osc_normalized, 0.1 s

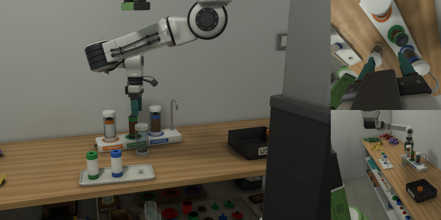R 816 36 186, -1 0 -100, 81 -58 0, 67. Base. Camera -515 594 613, 85 -45 -28, -47 -88 -2

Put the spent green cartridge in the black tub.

[0.105, -0.009, 0.000, 0.000, 0.000, 0.000, -0.43, 0.000, 0.000, 0.000]
